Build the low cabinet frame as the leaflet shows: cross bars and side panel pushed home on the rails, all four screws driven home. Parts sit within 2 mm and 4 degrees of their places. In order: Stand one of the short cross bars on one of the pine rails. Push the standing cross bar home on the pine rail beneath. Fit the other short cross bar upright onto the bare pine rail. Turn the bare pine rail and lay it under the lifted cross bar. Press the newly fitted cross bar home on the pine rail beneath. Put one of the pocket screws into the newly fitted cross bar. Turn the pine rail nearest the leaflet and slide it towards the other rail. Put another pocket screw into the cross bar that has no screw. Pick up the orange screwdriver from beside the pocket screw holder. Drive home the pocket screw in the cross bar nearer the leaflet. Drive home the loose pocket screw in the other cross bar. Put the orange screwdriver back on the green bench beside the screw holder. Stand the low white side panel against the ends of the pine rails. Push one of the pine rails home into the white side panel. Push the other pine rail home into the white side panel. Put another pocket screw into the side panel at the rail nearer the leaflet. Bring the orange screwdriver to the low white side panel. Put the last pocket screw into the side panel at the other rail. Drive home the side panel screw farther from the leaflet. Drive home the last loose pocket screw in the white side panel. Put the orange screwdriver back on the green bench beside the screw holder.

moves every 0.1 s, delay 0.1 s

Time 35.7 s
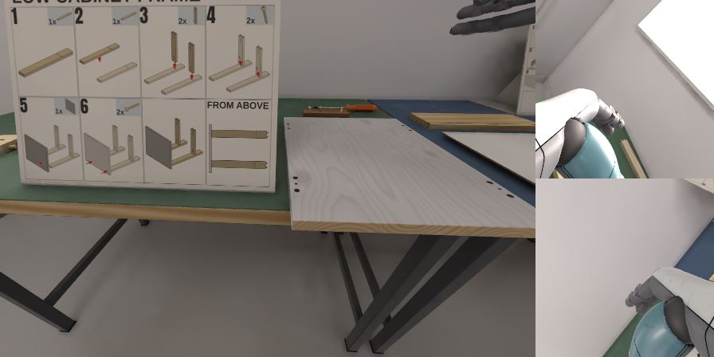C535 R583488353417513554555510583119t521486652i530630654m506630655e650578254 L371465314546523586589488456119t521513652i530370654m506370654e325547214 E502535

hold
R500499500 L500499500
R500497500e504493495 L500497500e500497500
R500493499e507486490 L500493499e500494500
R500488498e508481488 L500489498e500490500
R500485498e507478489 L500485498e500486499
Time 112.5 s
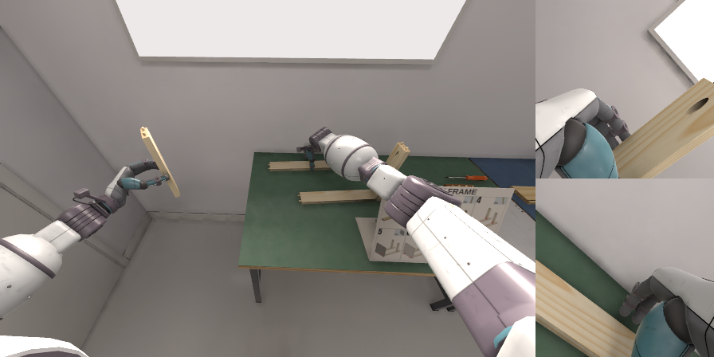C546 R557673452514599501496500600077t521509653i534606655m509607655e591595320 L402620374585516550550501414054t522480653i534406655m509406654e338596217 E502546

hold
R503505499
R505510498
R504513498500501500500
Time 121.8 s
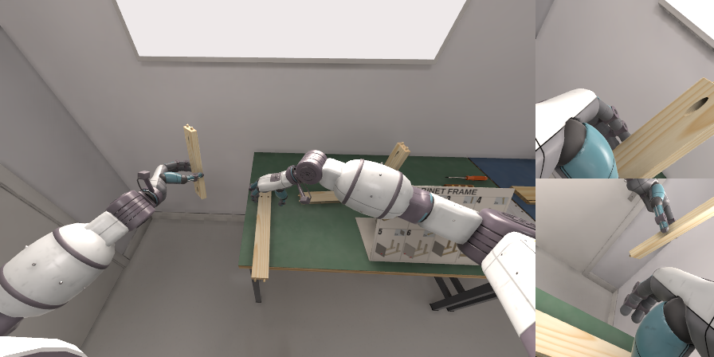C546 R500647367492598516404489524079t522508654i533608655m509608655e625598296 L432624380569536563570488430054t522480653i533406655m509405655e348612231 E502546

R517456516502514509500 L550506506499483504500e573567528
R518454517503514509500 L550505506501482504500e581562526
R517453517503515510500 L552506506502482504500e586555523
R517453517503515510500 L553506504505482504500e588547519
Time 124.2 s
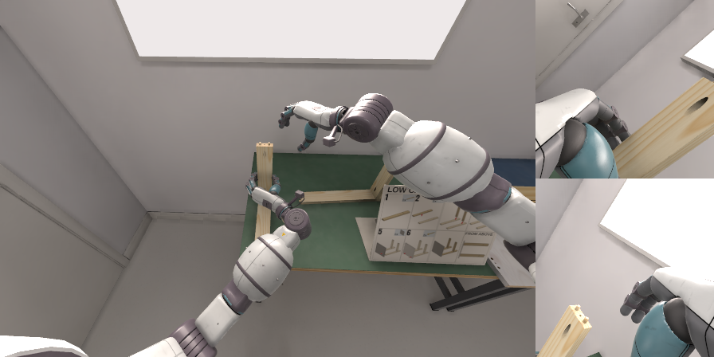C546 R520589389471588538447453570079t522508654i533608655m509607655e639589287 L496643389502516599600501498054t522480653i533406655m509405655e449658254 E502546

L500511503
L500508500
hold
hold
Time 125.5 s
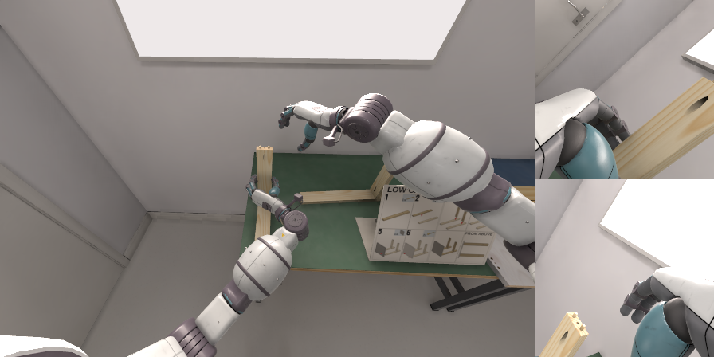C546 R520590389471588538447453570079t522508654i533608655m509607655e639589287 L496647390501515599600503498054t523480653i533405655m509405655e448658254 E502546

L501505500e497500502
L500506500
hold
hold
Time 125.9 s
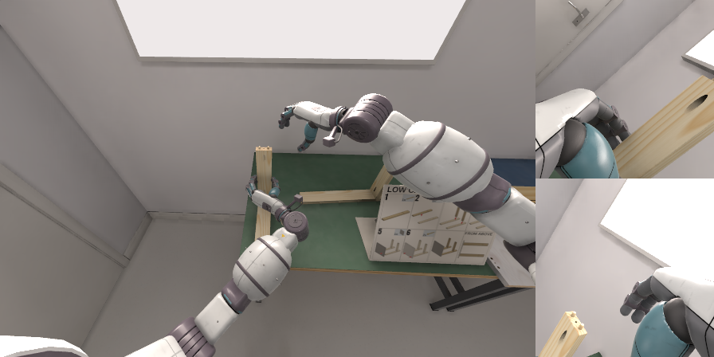C546 R520590389471588538447453570079t522508654i533608655m509607655e639589287 L496648390501514599600503498054t524479653i534405655m510405655e447658255 E502546

hold
L501501501t499469493i499517497m498516496
L500497500
L501496500499501500500
L502496501498501501500
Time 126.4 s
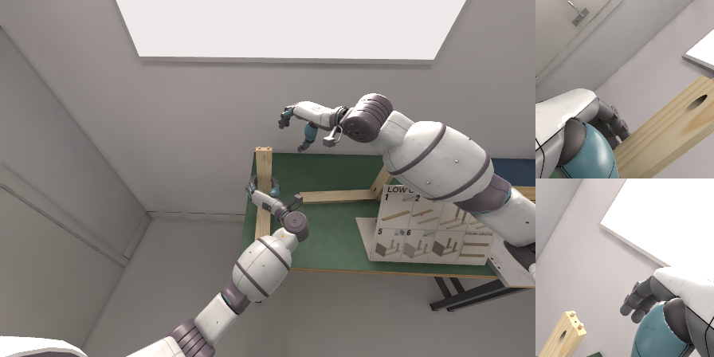C546 R520590388471588537447453570079t522508654i533608655m509607655e639589286 L496647389502515599600503498054t523479653i534405655m509405655e447658254 E502546

L502497500
hold
L500501499
hold
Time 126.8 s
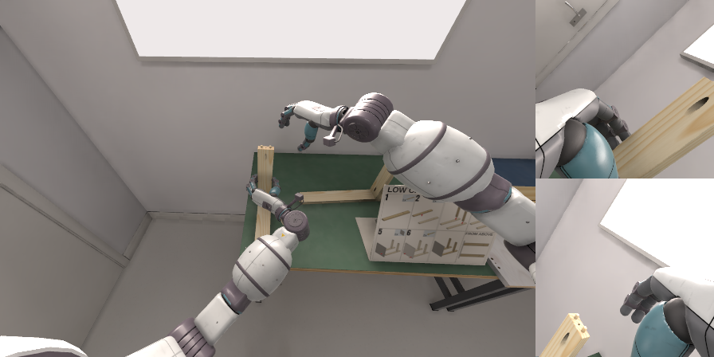C546 R520589388471588538447453570079t522508654i533608655m509607655e639589287 L496646389502517599600504497054t522479653i534405655m509405655e447658254 E502546

hold
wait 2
L500500500501500499500
L500500500501500498500
L500501500501500498500
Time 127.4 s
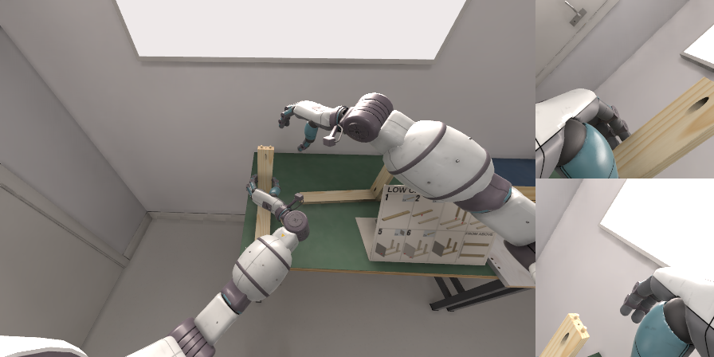C546 R520589389471588538447453570079t522508654i533608655m509607655e639589287 L496647389502516599600503497054t522479653i534405655m509405655e447658254 E502546

L500502500
hold
L500502500
hold
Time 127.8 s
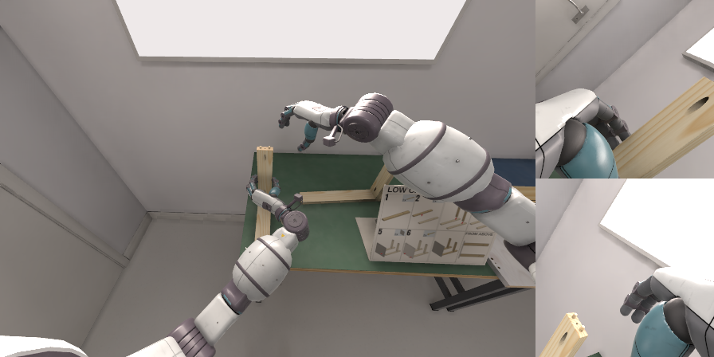C546 R520589389471588538447453570079t522508654i533608655m509607655e639589287 L496647390503515599600501497054t522479653i534405655m509405655e448658254 E502546

L500503500
hold
L500503500
L501503500
hold
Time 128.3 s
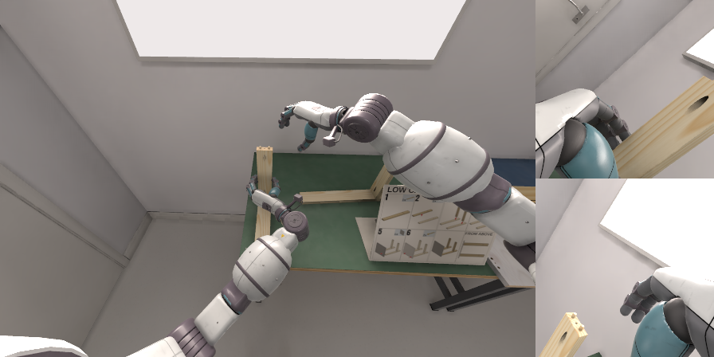C546 R520589389471588538447453570079t522508654i533608655m509607655e639589287 L496647390502515599600502497054t523479653i534405655m509405655e448658254 E502546

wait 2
L500500501
L500497501
L500497500
hold
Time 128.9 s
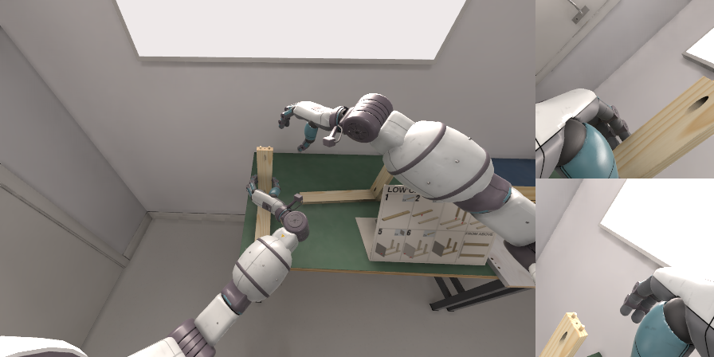C546 R520590388471588538447453570079t522508654i533608655m509607655e639589286 L496647389503515599600502497054t522479653i534405655m509405655e448658254 E502546

hold
L500499499
hold
hold
hold
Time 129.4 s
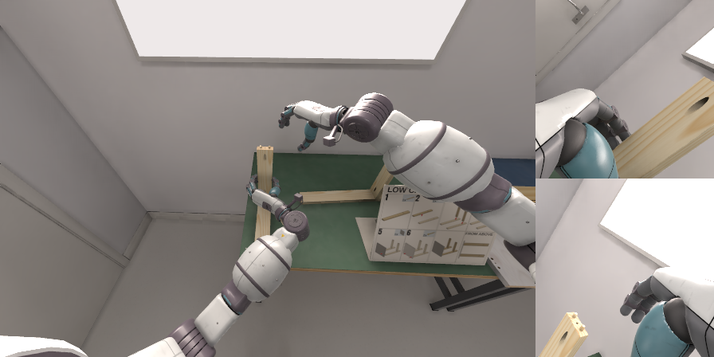C546 R520589389471588538447453570079t522508654i533608655m509607655e639589287 L496646389503515599600502497054t522479653i534405655m509405655e448658254 E502546

hold
L501500500
hold
L501501500
L500503500
hold
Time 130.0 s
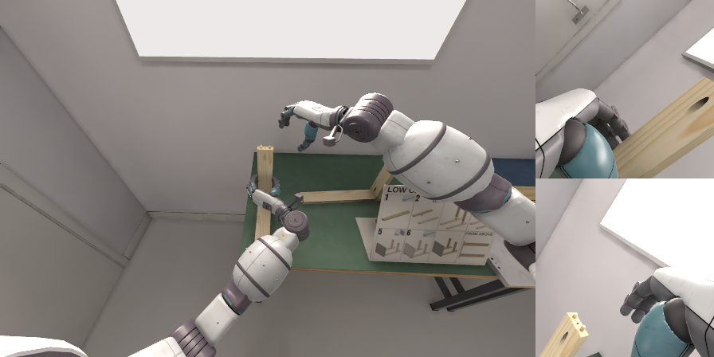C546 R520589389471588538447453570079t522508654i533608655m509607655e639589287 L497646389502515599600502497054t522479653i534405655m509405655e448658254 E502546

L500502499
L500502499
hold
L500502500
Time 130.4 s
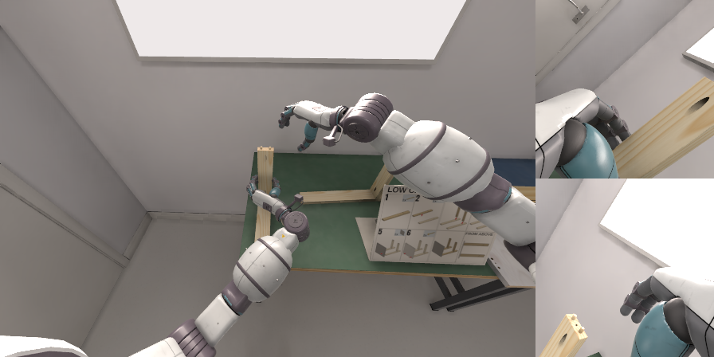C546 R520589389471588538447453570079t522508654i533608655m509607655e639589287 L497647389502515599600502497054t522479653i534405655m509405655e448658253 E502546

hold
hold
Rt505503501i501504500m500501500
Rt538524499i501519497m500514501
Rt564554484i503548484m499535501 L500501500
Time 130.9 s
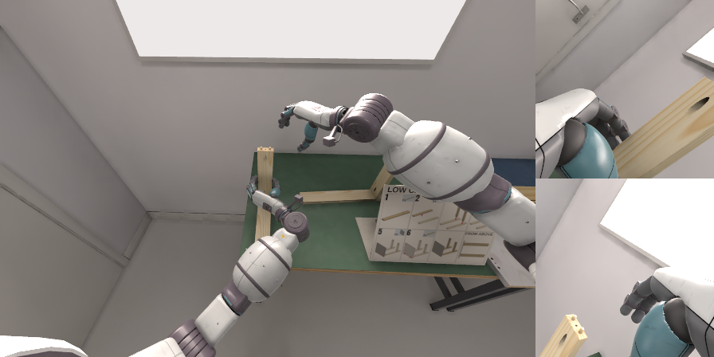C546 R520589389471588538447453570079t524510654i534610655m509608655e639589287 L497648389503515599600502497054t522479653i534405655m509405655e448658253 E502546

Rt564581461i503556473m498560488
Rt526591444i503547470m497560477
Rt489574450i501526479m498545473
Ri501511489
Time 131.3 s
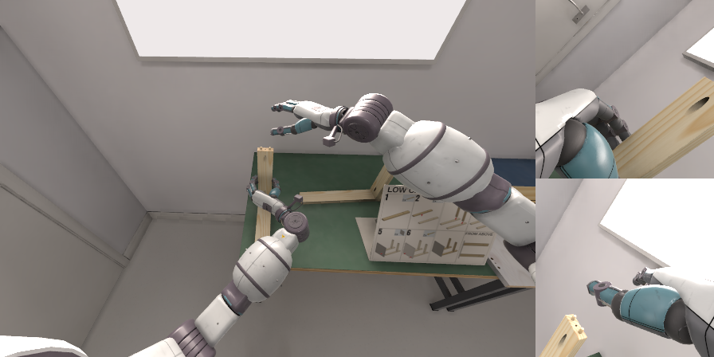C546 R520589389471588538447453570052t595599611i537670627m507673641e639589287 L497648389503515599600502497054t522479653i534405655m509405655e448658253 E502546

Rt485516489i500504495m499511489
Rt492504499i500501498
R497502501t497501501 Lt500484498i499508499m499508498
R491504503t498501500 L501500500t501500500i500501500m500501500
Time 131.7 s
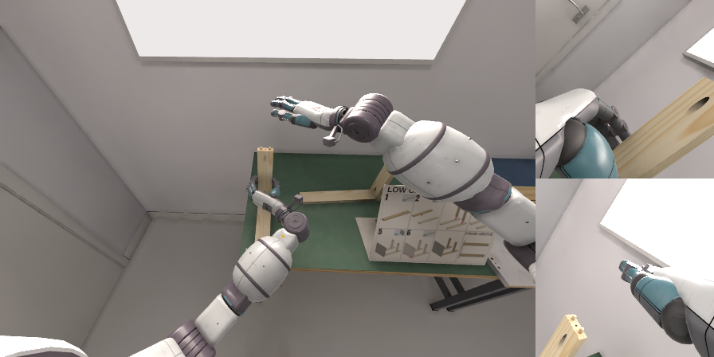C546 R520589389471588538447453570035t574628591i538677619m506689626e639589287 L497648389503515599600502497054t522479653i534405655m509405655e448658253 E502546

R483508505 Lt500501500i500499500m500499500
R477511507
R473513508 Lt500500499i500499500m500499500
R472513508 Li500499500m500499500
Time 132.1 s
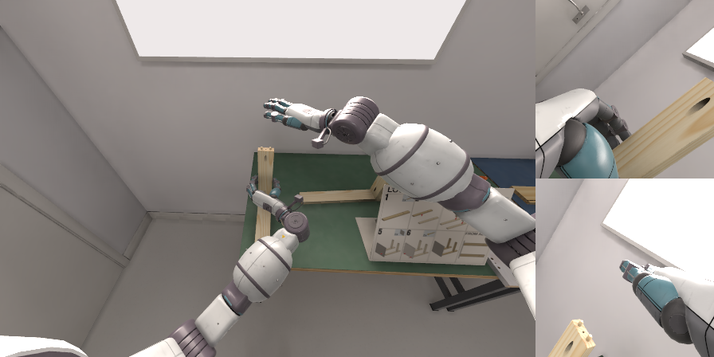C546 R513593391471588537447453570035t573628591i538677619m506690626e634592290 L497648389502515599600502497058t522482653i534403655m509403655e448658253 E502546

R472513508 Lt500505500i500495500m500496500
R472513508 Lt500508500i500491499m500492499
R473515508 L500498491t499510500i499488499m500489499
R475517507 L499496476t499510500i500489500m500490499
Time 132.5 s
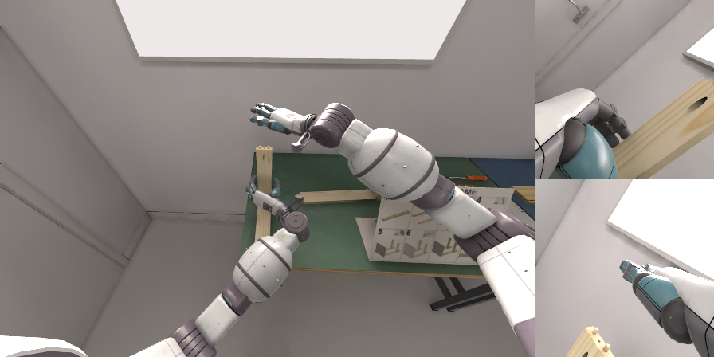C546 R501598394471588537447453570035t573628591i538677619m506690626e625598296 L497648389502515599600502497070t522487653i534397654m509397655e448658253 E502546

R478521506 L498494464i500494500e489506475
R483524504 L495491460m500497500e486505474
R487528503 L488487470
R491531503 L477482486
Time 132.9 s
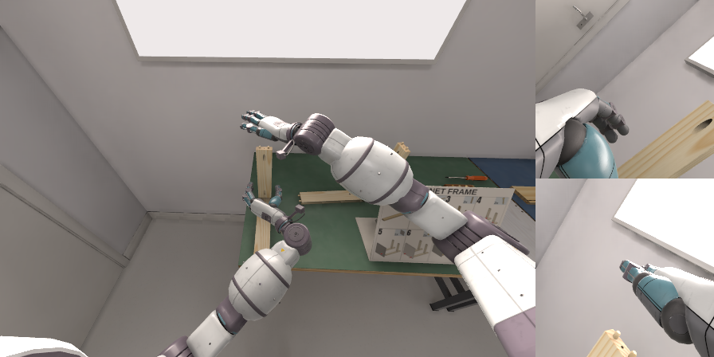C546 R493607396471588537447453570035t573628591i538677619m506690626e617604299 L496645375503516599600501497086t521495653i534389654m509389654e445660245 E502546

R492529502 L470478500
R494524502 L466477506e477498502
R496519501 L473481505e481498504
R499518500 L485490503
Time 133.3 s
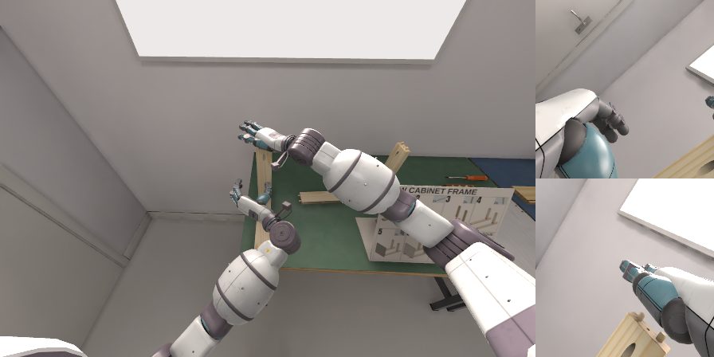C546 R490617397471588538447453570035t573628591i538677619m506690626e613610297 L484636375503516599600501497086t521495653i534389654m509389654e437660241 E502546

R500518500
R501514500 L501500500
R500513500
R500513500
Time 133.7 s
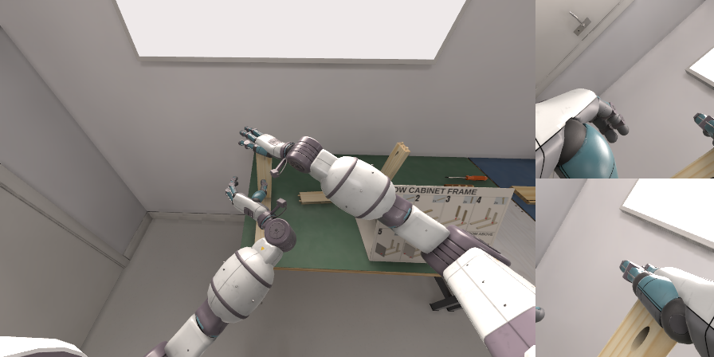C546 R490624397471588538447453570035t573628591i538677619m506690626e612613295 L482635375503515599600501497086t521495653i534389654m509389654e434660242 E502546

R500512500
R500511500
R500513500
R500515500
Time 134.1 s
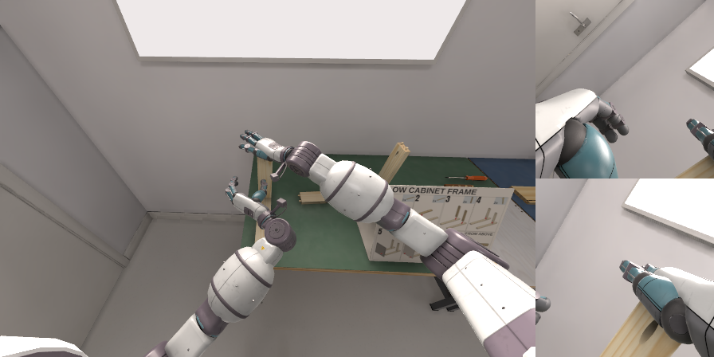C546 R490627398471588538447452570035t574628591i538677619m506690626e612615294 L482635375502515599600501497086t521495653i534389654m509389654e434660243 E502546

R500517500
R501519501
R501519501e501506495
Re501506494
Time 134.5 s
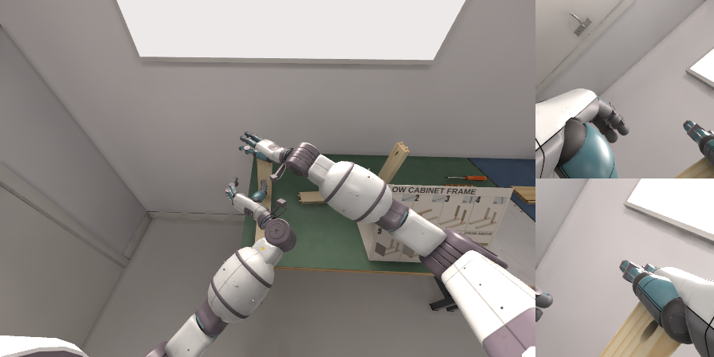C546 R490629398472589537446454570035t574628591i538677619m506690626e612615295 L482635375502515599600501497086t521495653i534389654m509389654e434660243 E502546

hold
hold
hold
hold
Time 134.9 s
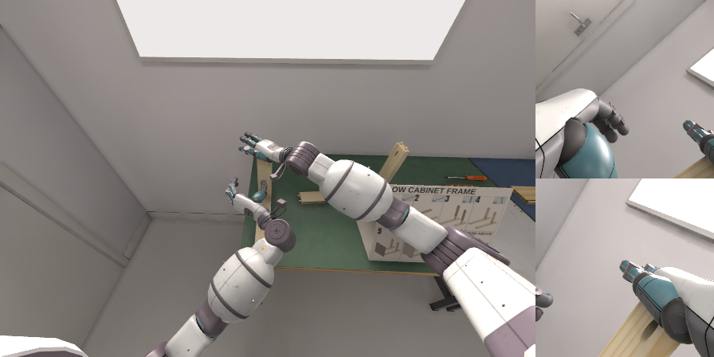C546 R490629398473589536445455570035t573628591i538677619m506690626e612613296 L482636375502515599600501497086t521495653i534389654m509389654e434660243 E502546

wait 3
L500499504
L500499505
L500499505
hold
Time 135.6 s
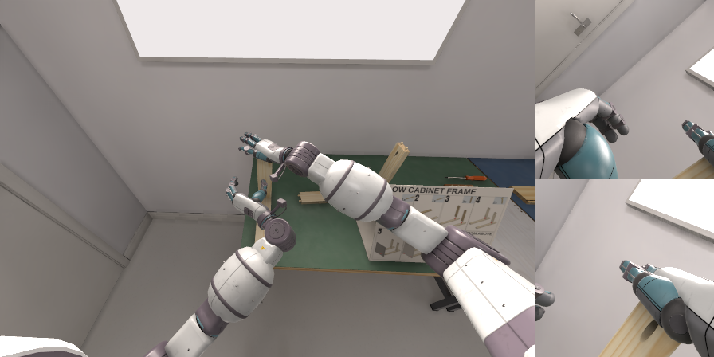C546 R490629398473589536445455570035t573628591i538677619m506690626e612613296 L482635376502515599600501497086t521495653i534389654m509389654e434660243 E502546

hold
hold
R501506501501500501500 L499494494
R501494499500500500500 L497488486
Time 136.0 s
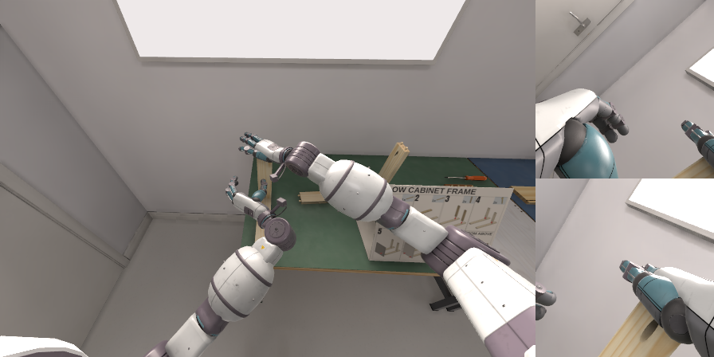C546 R490629398473589536445455570035t573628591i538677619m506690626e612613296 L482635376502515599600501497086t521495653i534389654m509389654e434660243 E502546

R502476499 L496484480
R504459497 L496483479
R512453491 L497484477e494499488
R521461485 L497487477e493500489
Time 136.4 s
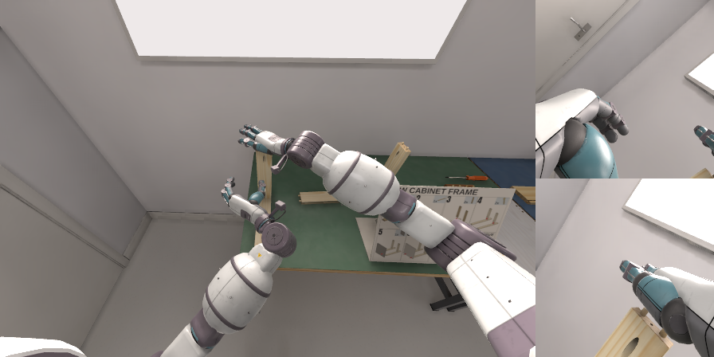C546 R491617396474589537445455570035t573628591i538677619m506690626e614610297 L480628367503515599600501497086t521495653i534389654m509389654e433660237 E502546

R528466482 L496487478e494500489
R529471483 L496488481
R519482488 L498492488
L499498495
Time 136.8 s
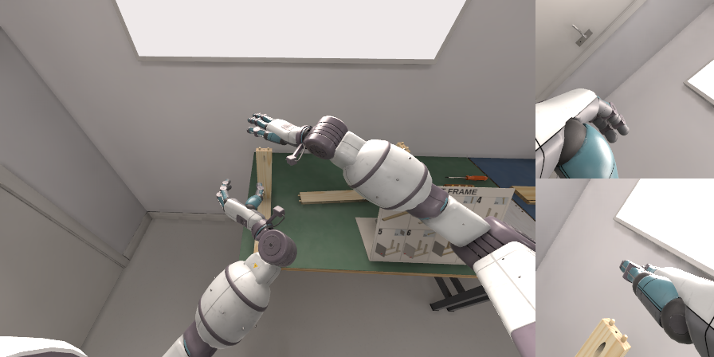C546 R502603389473589537445454570035t573628591i538677619m506690626e624602294 L478622359503515599600501497086t521495653i534389654m509389654e430661233 E502546

hold
hold
hold
hold
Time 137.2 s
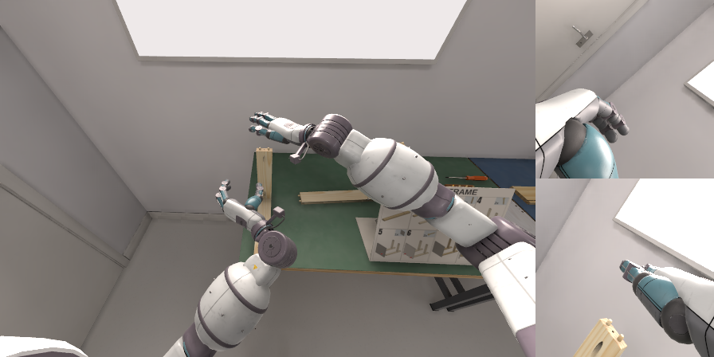C546 R502603388473589537445455570035t573628591i538677619m506690626e626601293 L478622358502515599600501497086t521495653i534389654m509389654e430661232 E502546

R501501499
R501502499 L500503498
L500504497
R500503500 L501503497
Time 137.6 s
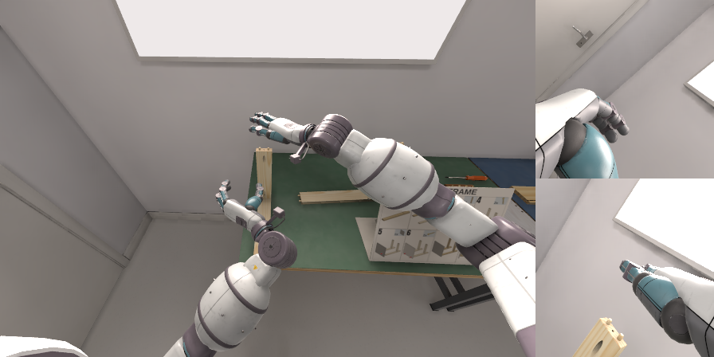C546 R502603388473589537445455570035t573628591i538677619m506690626e626601293 L478622358502515599600501497086t521495653i534389654m509389654e430661232 E502546

hold
L500501499
hold
hold
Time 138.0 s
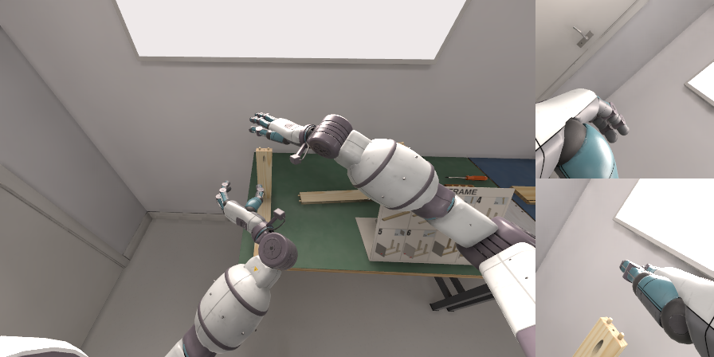C546 R502603388473589537445455570035t573628591i538677619m506690626e626601293 L478623357502515599600501497086t521495653i534389654m509389654e430661231 E502546

hold
B499497501
B498492502
B496486503
B495481503
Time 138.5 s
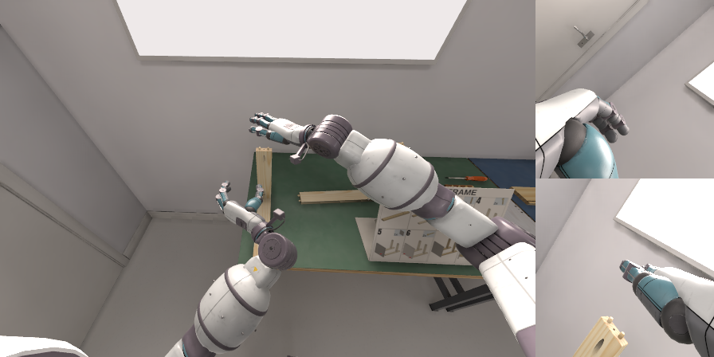C546 R503604388474589537445455570035t573628591i538677619m506690626e626601293 L479623357503515599600501497086t521495653i534389654m509389654e430661231 E502546

B494476504
B493472505
R501501500 B492468506
B491465507
